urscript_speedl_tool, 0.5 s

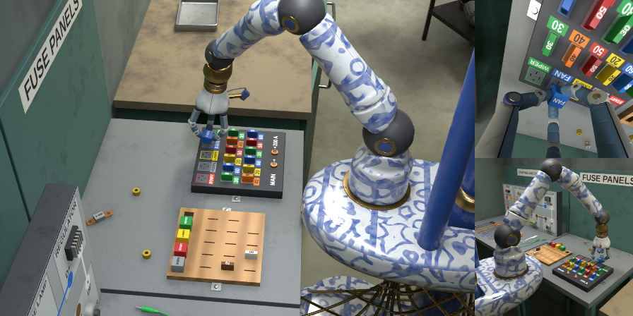R -67 1144 1351, -14 99 -2, -15 -4 -99, 20, tips 0 -13 144, 19 10 145, -18 9 146. Base. Camera 1212, 1 68 74, 100 -1 0

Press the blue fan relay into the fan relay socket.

speedl(in_tool([0.002, -0.006, 0.007, -0.01, -0.06, 0.04]), a=5)
rq_move(245)
set_thumb([0.000, -0.002, 0.000])
set_index([0.000, 0.000, 0.000])
set_middle([0.000, 0.000, 0.000])
set_base([0.000, 0.000, 0.000])
